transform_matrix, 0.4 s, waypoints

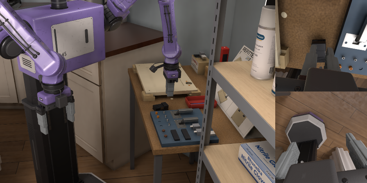R 341 -250 981, 0 0 -100, -1 -100 0, 94. L 337 371 868, 0 1 -100, 77 -64 -1, 19. Base. Camera 1145 -757 1548, -60 67 -44, 74 67 1
right matrix: 1.000 -0.007 -0.002 0.341 -0.007 -1.000 0.000 -0.250 -0.002 0.000 -1.000 0.981; gripper: 0.094
left matrix: 0.638 0.770 -0.005 0.337 0.770 -0.638 0.005 0.371 0.001 -0.007 -1.000 0.868; gripper: 0.019
base: 0.000 0.000 0.000

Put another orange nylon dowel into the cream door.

right matrix: 1.000 -0.007 -0.003 0.341 -0.007 -1.000 0.001 -0.250 -0.003 -0.001 -1.000 0.981
left matrix: 0.638 0.770 0.000 0.369 0.770 -0.638 -0.004 0.251 -0.003 0.002 -1.000 0.855; gripper: 0.022
base: 0.000 0.000 -0.001
